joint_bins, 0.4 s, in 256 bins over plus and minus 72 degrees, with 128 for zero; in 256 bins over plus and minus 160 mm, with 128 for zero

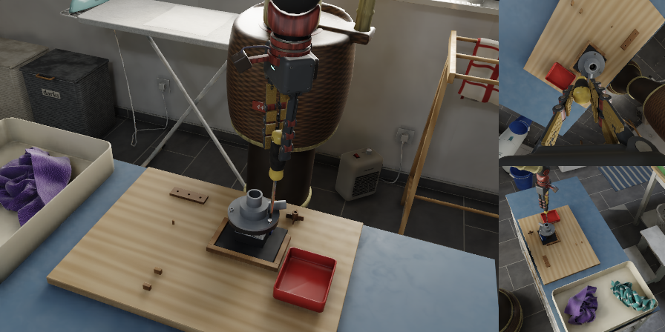R joints -20 20 30 79 0 51 -115, 618 216 293, -1 -1 -100, -70 -71 1, 31. Torso joints 414. Camera 1292 459 759, -74 -33 -59, -44 90 4

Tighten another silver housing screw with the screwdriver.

128 127 131 126 128 128 128 0 128
